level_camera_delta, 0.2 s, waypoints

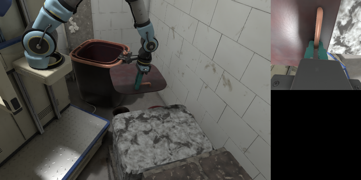R 40 576 741, -17 98 -6, 26 -1 -96, 10. Camera 702, 4 63 78, 100 -6 0

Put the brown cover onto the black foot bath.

R445499589501512500491
